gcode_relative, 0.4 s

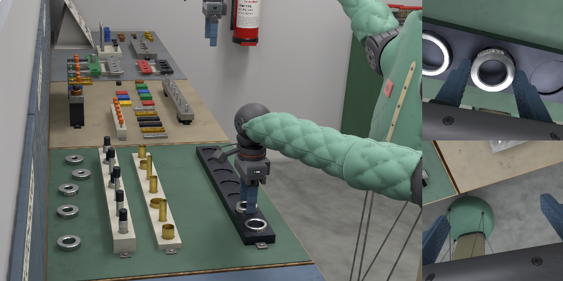R 623 -400 305, 0 0 -100, 0 -100 0, 110. L 613 263 47, 0 0 -100, 9 -100 0, 52. Base. Camera 922 1613 737, -15 -92 -36, -99 14 5

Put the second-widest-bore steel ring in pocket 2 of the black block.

T2 G91 G1 X0.4 Y-0.8 Z-7.0 A0.0 B0.0 C0.0 S43.5
